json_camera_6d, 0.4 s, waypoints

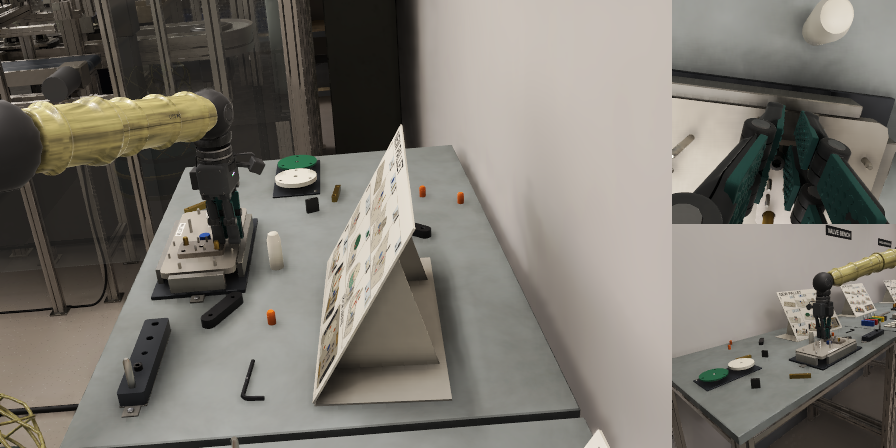R -203 16 1439, 9 90 42, -14 43 -89, 12. Base. Camera 672, -8 -90 -42
{"arm": {"position": [-0.203, 0.016, 1.439], "rotation": [0.986, -0.021, -0.168, -0.143, 0.429, -0.892], "gripper": 0.012}, "base": [0.000, 0.000, 0.000]}

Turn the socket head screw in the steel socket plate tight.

{"arm": {"position": [-0.204, 0.013, 1.444], "rotation": [0.986, -0.139, 0.089, 0.139, 0.409, -0.902], "gripper": 0.022}, "base": [0.000, 0.000, 0.000]}
